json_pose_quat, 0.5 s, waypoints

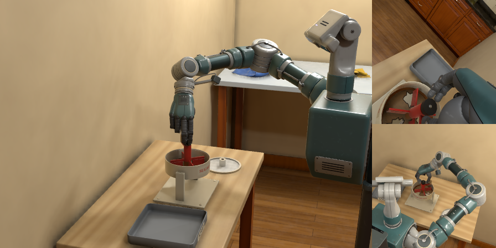R 495 74 192, 1 0 -100, -37 93 0, 32, tips 15 23 125, 23 70 125, 6 70 125, -10 41 66, -22 40 59. Base. Camera -152 1510 826, 39 -85 -35, -91 -41 0
{"arm": {"position": [0.495, 0.074, 0.192], "rotation": [0.003, -0.189, 0.982, 0.000], "gripper": 0.032, "thumb": [0.015, 0.023, 0.125], "index": [0.023, 0.070, 0.125], "middle": [0.006, 0.070, 0.125], "ring": [-0.010, 0.041, 0.066], "little": [-0.022, 0.040, 0.059]}, "base": [0.000, 0.000, 0.000]}

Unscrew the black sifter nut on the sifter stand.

{"arm": {"position": [0.494, 0.075, 0.191], "rotation": [0.000, 0.301, 0.954, 0.002], "index": [0.024, 0.070, 0.125], "little": [-0.021, 0.039, 0.060]}}
